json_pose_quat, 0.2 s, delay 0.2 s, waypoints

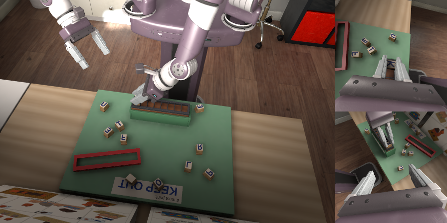R 305 -294 202, 36 58 -73, 91 -40 13, 94. L 384 -142 117, 0 -65 -76, -100 0 0, 25. Base. Camera 899 -1 765, -59 -3 -81, -13 99 5
{"right": {"position": [0.305, -0.294, 0.202], "rotation": [0.148, -0.766, -0.528, -0.336], "gripper": 0.094}, "left": {"position": [0.384, -0.142, 0.117], "rotation": [0.248, 0.662, -0.663, 0.246], "gripper": 0.025}, "base": [0.000, 0.000, 0.000]}

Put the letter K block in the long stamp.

{"right": {"rotation": [0.147, -0.766, -0.528, -0.336]}, "left": {"position": [0.385, -0.142, 0.117], "gripper": 0.048}}
